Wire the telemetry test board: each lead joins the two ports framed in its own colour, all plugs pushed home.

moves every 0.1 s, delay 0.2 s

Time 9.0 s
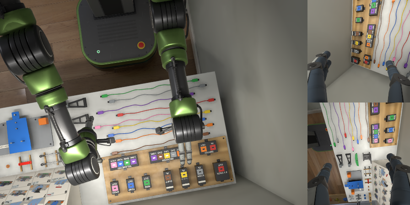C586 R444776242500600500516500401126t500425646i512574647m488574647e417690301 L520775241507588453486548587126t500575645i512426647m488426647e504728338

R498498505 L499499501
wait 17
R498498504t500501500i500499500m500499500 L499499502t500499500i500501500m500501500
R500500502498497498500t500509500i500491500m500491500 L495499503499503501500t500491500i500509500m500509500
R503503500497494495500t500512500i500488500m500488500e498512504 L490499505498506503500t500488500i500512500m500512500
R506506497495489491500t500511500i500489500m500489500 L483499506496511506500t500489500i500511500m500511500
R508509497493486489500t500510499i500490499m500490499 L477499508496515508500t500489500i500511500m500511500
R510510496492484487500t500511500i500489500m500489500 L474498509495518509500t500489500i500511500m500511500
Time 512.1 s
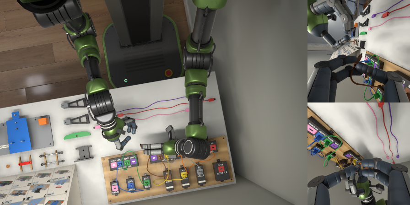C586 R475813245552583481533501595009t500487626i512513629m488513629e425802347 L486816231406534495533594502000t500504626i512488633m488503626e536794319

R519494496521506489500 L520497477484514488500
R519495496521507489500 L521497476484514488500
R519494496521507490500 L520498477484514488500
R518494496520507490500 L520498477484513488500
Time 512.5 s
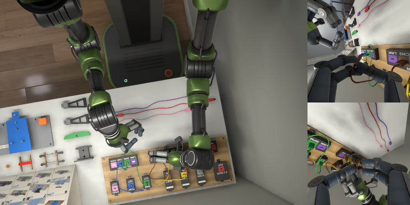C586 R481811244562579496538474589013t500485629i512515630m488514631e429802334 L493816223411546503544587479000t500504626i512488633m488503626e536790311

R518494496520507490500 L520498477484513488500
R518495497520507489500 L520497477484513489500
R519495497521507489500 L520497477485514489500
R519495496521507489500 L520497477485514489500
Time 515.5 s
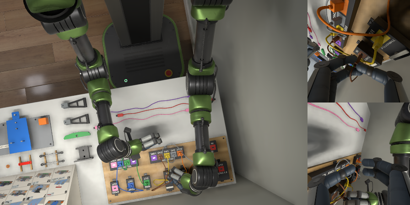C586 R500821240587544524533414538013t500485629i512515631m488515631e436813311 L513830201438578506546543423000t500504626i512488633m488503626e538795297

hold
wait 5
L499501500500504501500
L498503500501508502500
L496503498501508502500
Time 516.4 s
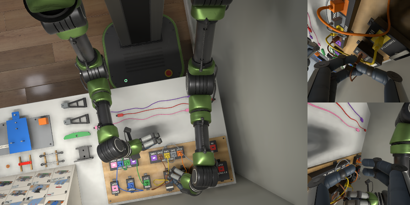C586 R500821240587544524533414538013t500485629i512515631m488515631e436813311 L513830201438578506546543423000t500504626i512488633m488503626e538795297

L494502498500506501500
L492500497
L492499497
L494499498
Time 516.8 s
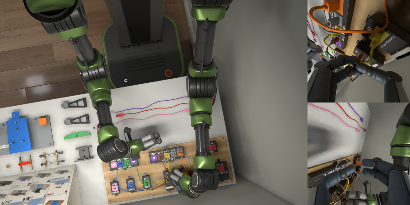C586 R500821240587544524533414538013t500485629i512515631m488515631e436813311 L512831200437577512539544419000t500504626i512488633m488503626e538792294

hold
hold
hold
hold
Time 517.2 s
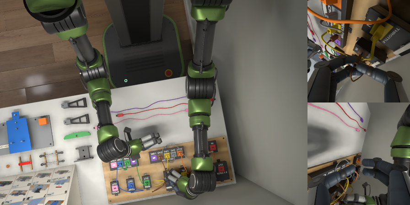C586 R500821240587544524533414538013t500485629i512515631m488515631e436813311 L510831199437577512539544419000t500504626i512488633m488503626e537791293

L502499502500499499500
L503499502500498498500
L502501502500497497500
L500502501
L497503500
L497504500
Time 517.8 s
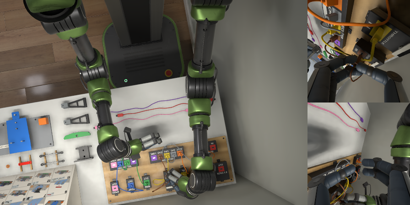C586 R500821240587544524533414538013t500485629i512515631m488515631e436813311 L511831200439578511541543420000t500504626i512488633m488503626e537792294

L497503500
hold
hold
L498501501
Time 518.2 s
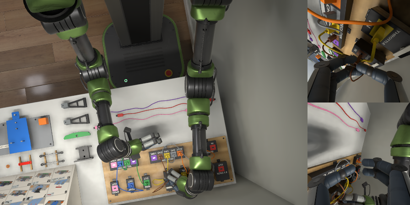C586 R500821240587544524533414538013t500485629i512515631m488515631e436813311 L510832199439579510542543420000t500504626i512488633m488503626e537792294

L497502501
hold
hold
hold
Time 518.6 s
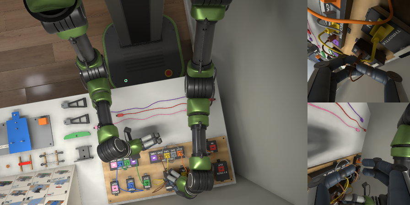C586 R500821240587544524533414538013t500485629i512515631m488515631e436813311 L510833199439579510542543420000t500504626i512488633m488503625e536792293

L499503502500501500500
L499505502500502500500
L498509502500504500500
L498513502500506501500
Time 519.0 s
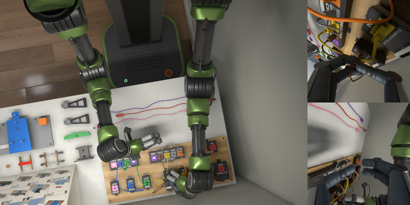C586 R500821240587544524533414538013t500485629i512515631m488515631e436813311 L509833199440579511542543420000t500503626i512488633m488503625e536792293

L498515502
L499516502
L499513502
hold
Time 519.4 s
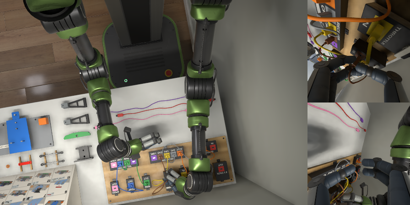C586 R500821240587544524533414538013t500485629i512515631m488515631e436813311 L509835199440579514537543418000t500502624i512487633m488503625e536791292

hold
hold
R490498497498498501500 L500510503
R479496493495495503500 Lt500483485i500527482m500509494
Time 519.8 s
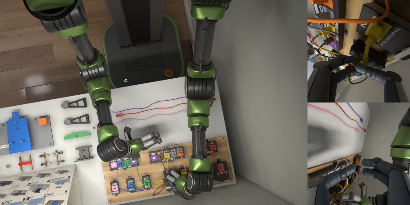C586 R500821241587544524533414538013t500485629i512515631m488515631e436813311 L509835199440579514537543418000t500502624i512486633m488503624e536790292

R463493488490492505500 L501508503t500489491i500522486m500504498
R452492485487489507500 L501507503501499499500t500502501i500510494m500492504
R445491483485487508500 L501505503t500512505i500501497m500484506
R443490483485486509500 L500503502500498500500t500513506i500500498m500483507
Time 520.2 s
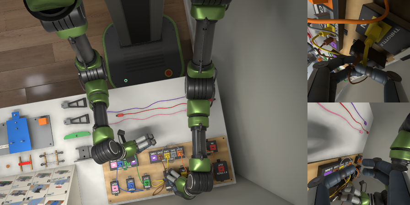C586 R492820238584548526534418546013t500485629i512515631m488515631e435813309 L509835199440578514537543418000t500502624i512486633m488503624e537790292

R443490482484486509500 Li500501498m500481508
R443491482484486509500 L499502503i500503497m500480508
R446495477484485509500 L499502504t500506503i500504497m500483508
R450501471484485509500 L500501503t500506503i500505497m500486506
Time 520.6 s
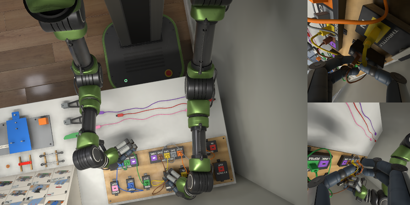C586 R473817231574561528532431565013t500485629i512515631m488515631e431811304 L509835199439579512539543419006t500511628i512483632m488492626e537791292

R455506465484486509500 L501498504i500504498m500499501
R461510465486488509500 L502494505t500505502m500506498
R473508473489491507500 L504486508t500499500i500502499m500506497
R484505484493495504500 L505476511t500494497i500502499m500506496
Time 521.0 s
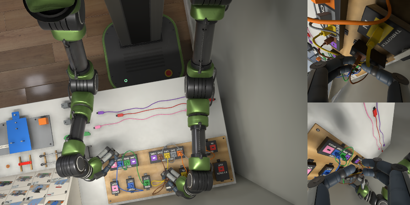C586 R456818221563573527525448581013t500485629i512515631m488515631e428808298 L509835199440579512539542418016t500515630i512486630m488479633e536791293

R493502494496497502500 L506465514499500499500t500499499i500499501m500503499
L505460518498501498500t500505500i500494501m500498500
L496465526494503495500
L486475535491505491500
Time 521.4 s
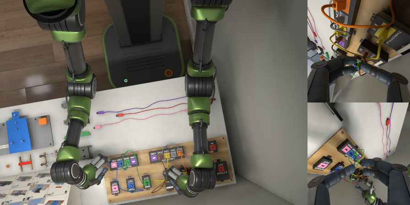C586 R450820215557578526522455587013t500485629i512515631m488515631e426807294 L511827203440579512539542418010t500513628i512487630m488485630e537793295

L475484543487507488500m500498500
L470489547486508486500
L467491549485509486500
L466493549485509486500
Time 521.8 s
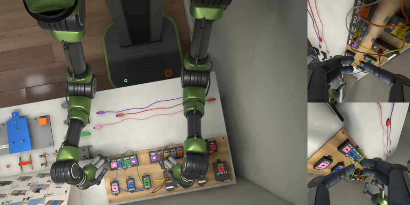C586 R450820215557578525522456587013t500485629i512515631m488515631e426806294 L507819212448585507539531413020t500519629i512482630m488482631e534800303

L463498542484509486500
L460504532484508485500
L455513519484508485500
L451520509484508485500
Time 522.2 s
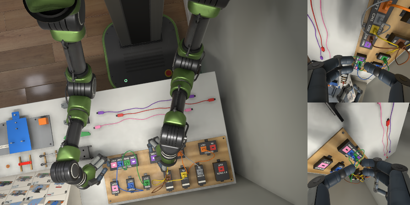C586 R450820215557578525522456587013t500485629i512515631m488515631e426806294 L494817229465594493532505405021t500519629i512481631m488482631e527808319

L450526503483509485500
L453528501484509486500
L465527501486508488500
L479524502489506491500
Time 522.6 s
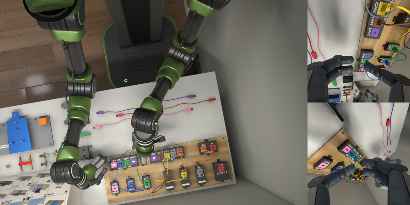C586 R450820215557578525522456587013t500485629i512515631m488515631e426806294 L478824231482596478522482404021t500519629i512481631m488482631e522811328

L491516502
hold
hold
hold
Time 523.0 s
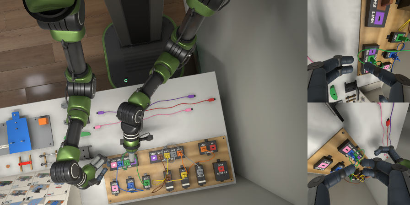C586 R450820215557578525522456587013t500485629i512515631m488515631e426806294 L471831231490594468513469406021t500519629i512481631m488482631e520813333

hold
hold
hold
L502499501
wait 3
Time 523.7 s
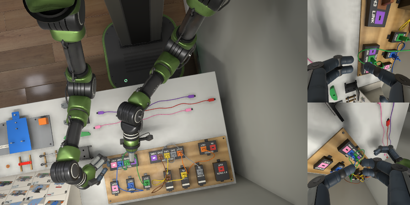C586 R450820215557578525522456587013t500485629i512515631m488515631e426806294 L471832231489594468513469406021t500519629i512481631m488482631e520813334

L500505500501499500500
L498512498503498500500
L497519497504497500500
L496522496505497500500
L497520497504497501500
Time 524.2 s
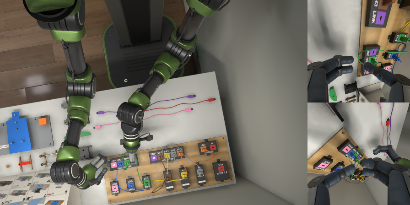C586 R450820215557578525522456587013t500485629i512515631m488515631e426806294 L471833231490594469514470406021t500519629i512481631m488482631e520813333

L498517499503498501500
L499514501
L500512503
hold
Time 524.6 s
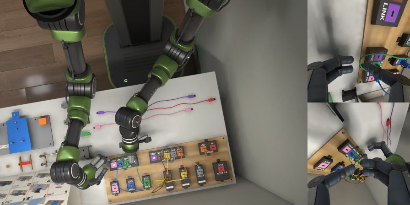C586 R450820215557578525522456587013t500485629i512515631m488515631e426806294 L469840229490596473517475405021t500519629i512481631m488482631e519812331

hold
hold
Lt500496500i500504500m500504500
Lt500495500i500505500m500505500
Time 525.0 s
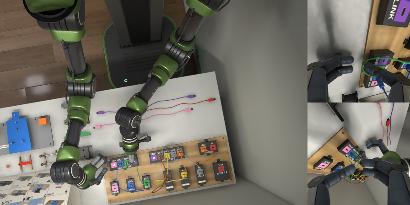C586 R450820215557578525522456587013t500485629i512515631m488515631e426806294 L469844230490596474517476405021t500519629i512481631m488482631e519812332

Li500505500m500505500
Lt500495500i500505500m500505500
Lt500495500i500505500m500505500
Lt500495500i500505500m500505500
Lt500495500i500505500m500505500
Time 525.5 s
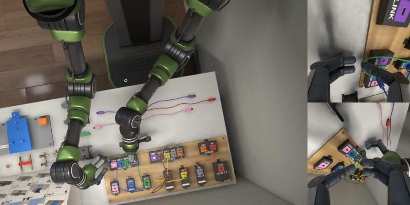C586 R450820215557578525522456587013t500485629i512515631m488515631e426806294 L469844230490596474517476405011t500514629i512486631m488487631e519812332

Lt500495500i500505500m500505500
Lt500495500i500505500m500505500
Lt500494500i500505500m500505500
Lt500494499i500505500m500505500
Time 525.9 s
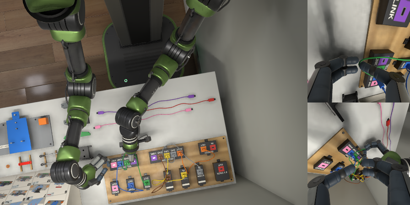C586 R450820215557578525522456587013t500485629i512515631m488515631e426806294 L469844230490596474517476405000t500509630i512492631m488492631e519812332

Lt500498499i500506500m500505500
Lt500495496i500504498m500503498
Lt500490493i500506495m500506496
Lt500487491i500508494m500508495
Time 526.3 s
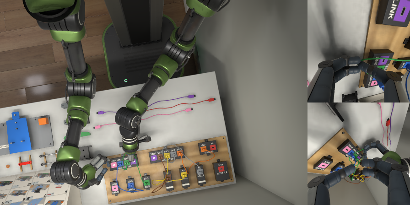C586 R450820215557578525522456587013t500485629i512515631m488515631e426806294 L469844230490596474517476405000t500507632i512496632m488497632e519812332

L502500502
L504500503
L506500505
L508500506
L510500507m500506496
L511500508
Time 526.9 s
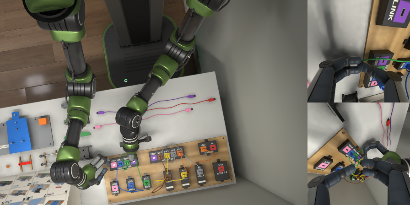C586 R450820215557578525522456587013t500485629i512515631m488515631e426806294 L470843230490596473517475405000t500506630i512497631m488498630e519812332

L511500508
L509500507
L505499503500500500500
hold
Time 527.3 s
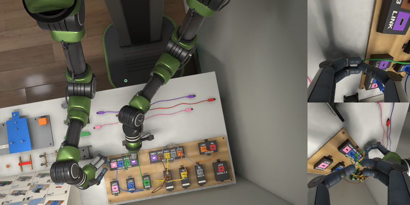C586 R450820215557578525522456587013t500485629i512515631m488515631e426806294 L473844232490596474517476405000t500506630i512497631m488498630e521813334

L501500501
hold
hold
hold
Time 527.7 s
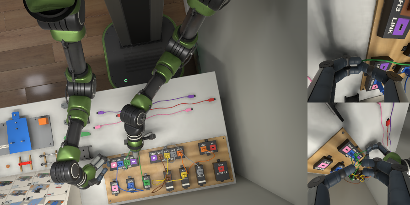C586 R450820215557578525522456587013t500485629i512515631m488515631e426806294 L474844232490596474517476405000t500506630i512497631m488498630e522813335

R506506502t500496500i500504500m500504500
R511514502
R516522502i500503500
R517526502
R514526502500501501500 L501499501
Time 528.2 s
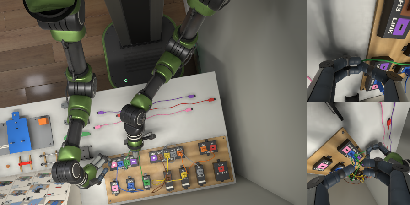C586 R451822215557578525522456587018t500482629i512517631m488517631e426807295 L474844232490596474517476405000t500506630i512497631m488498630e522813335

R510524502
R507520501
R506518501
R508513500
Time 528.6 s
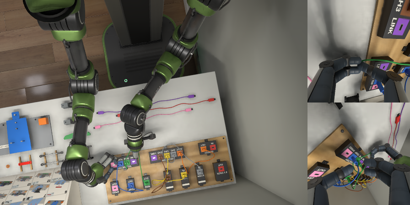C586 R456831215557578525523456587021t500481629i512518631m488518631e428808298 L474844232490596474517476405000t500506630i512497631m488498630e522813335

R510508499
R511504498
R510502497
R508501496
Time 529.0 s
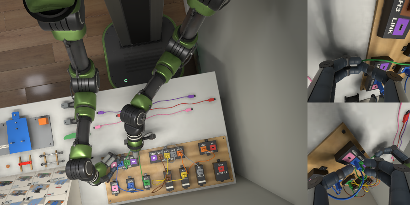C586 R458836215557578525523456587021t500481629i512518631m488518631e429809299 L474844232490596474517476405000t500506630i512497631m488498630e522813335

R506500497
hold
hold
hold
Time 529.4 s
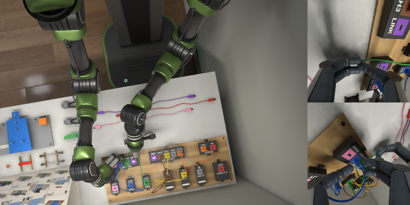C586 R461837214557578525523456587021t500481629i512518631m488518631e430809298 L474844232490596474517476405000t500506630i512497631m488498630e522813335

Rt500505500i500495500m500495500
hold
Ri500495500m500495500
Rt500505500i500495500m500495500
Rt500505500i500495500m500495500
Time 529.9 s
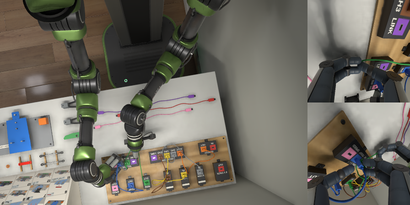C586 R461837214557578525523456587015t500484629i512515631m488516631e430809298 L474844232490596474517476405000t500506630i512497631m488498630e522813335

Rt500505500i500495500m500495500
R501499501t500505500i500500499m500495500
Rt500505500i500501499m500495499
Rt500500499i500499500m500499500
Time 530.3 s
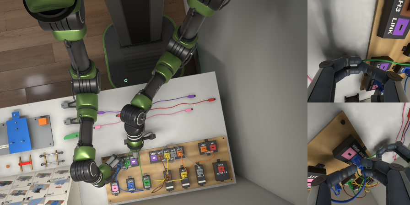C586 R461837214557578525523456587004t500489629i512511631m488510631e430809298 L474844232490596474517476405000t500506630i512497631m488498630e522813335

Rt500509493i500490495m500493495
Rt500517484i500482489m500486490
Rt500520482i500480487m500484488
Rt500515488i500483490m500491494
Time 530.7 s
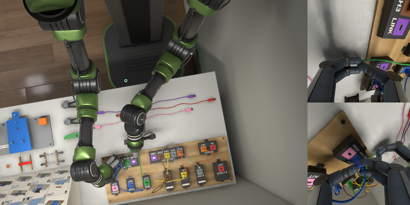C586 R461837214557578525523456587000t500492628i512511631m488507630e430809298 L474844232490596474517476405000t500506630i512497631m488498630e522813335

Rt500512493i500484491m500496498
R500499501t500508496i500486493m500499500
R501502501500499500500
R502505501500498500500i500486492
R502506501500497500500t500510494i500484491m500496498
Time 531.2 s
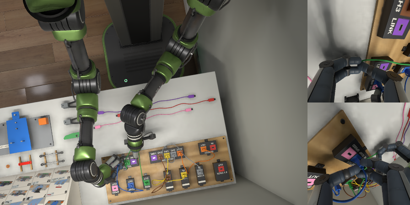C586 R462837214557578525523456587000t500494627i512511631m488500627e430809298 L474844232490596474517476405000t500506630i512497631m488498630e522813335

R502506502t500512492i500482489m500494496
Rt500514491i500480487m500492495
R502505502t500516489i500478485m500490494
Rt500517487i500475483m500489493
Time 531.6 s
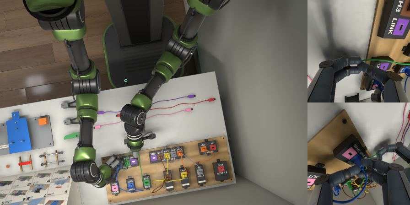C586 R462837213556579526521456587000t500495626i512512631m488501627e430808297 L474844233490596474517476405000t500506630i512497631m488498630e522813335

Rt500519484i500473480m500488491
Rt500518485
Rm500489492
Rt500510493i500484491m500494496 Lt500491493i500505496m500504497
R502504502500501499500t500500501i500499500m500500501 L500499500t500500496i500497498m500496499
R501503503500502499500t500498500i500501500m500502500 Lt500510499i500488500m500487500
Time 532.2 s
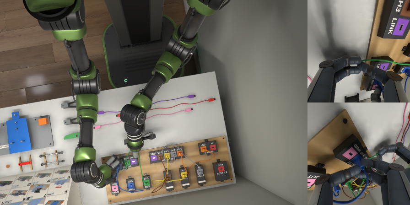C586 R462837213556579526520456587000t500496626i512512631m488498625e430808297 L474844232490596474517476405000t500506630i512497631m488498630e522813335

R501502503t500497500i500503500m500502500 L499500499t500514500i500485501m500484501
R501501502500502500500t500496500i500504500m500503500 L499500499t500515501i500485501m500485501
Rt500492501i500507500m500513502 L499499499t500508501i500492501m500492501
Rt500489502i500509499m500519503 L499499499t500503500i500497500
